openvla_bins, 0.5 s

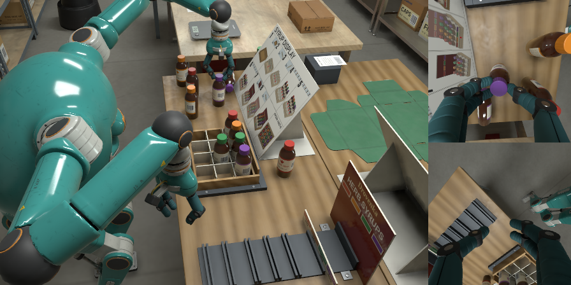R -75 153 820, -1 74 67, -85 -35 38, 35, tips 0 -27 146, 12 25 147, -12 25 146. L 17 -242 1356, -1 75 66, -100 0 -2, 21, tips 0 20 146, 12 -19 147, -12 -18 147. Base. Camera 856, 1 -74 -67

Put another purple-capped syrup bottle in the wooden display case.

128 128 128 128 128 128 70 128 128 128 128 128 128 128 128 128 128 121 119 128 128 128 6 128 110 117 128 144 121 128 143 121 128 128 128
